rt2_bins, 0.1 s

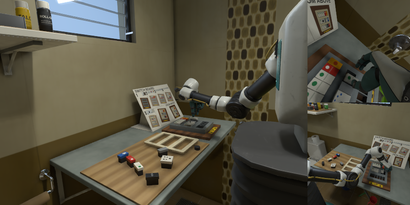R 468 -614 95, 0 -2 -100, -4 -100 2, 36, tips 15 21 124, 23 72 125, 6 72 125, -10 40 61, -21 39 56. Base. Camera 111 508 393, 50 -85 -18, -86 -50 -4

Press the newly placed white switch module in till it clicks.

0 128 127 125 129 128 128 158 128 128 128 128 128 128 128 128 128 128 128 128 128 128 128 128 128 128
